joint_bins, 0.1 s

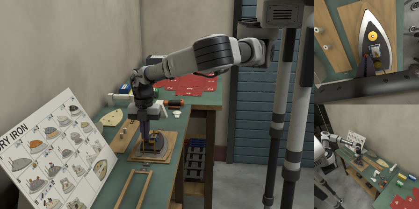R joints -73 102 109 125 90 68 40, 620 94 853, 0 0 -100, -100 0 0, 3. Torso joints 667. Base. Camera 361 1179 1399, 18 -92 -36, -98 -18 -3

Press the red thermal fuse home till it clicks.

128 128 127 128 127 128 128 15 128 128 128 128
